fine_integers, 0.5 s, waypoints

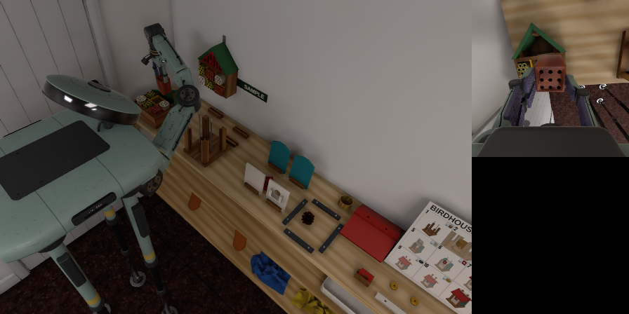R 667 436 270, 12 10 -99, -13 -98 -12, 51. Base. Camera -139 -738 1187, 53 43 -73, 68 -73 6
66652,43602,26985,-30202,2047,-1764,5140,0,0,0

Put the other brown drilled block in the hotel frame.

65800,50058,21446,-31432,-194,-123,4181,13,-11,-4
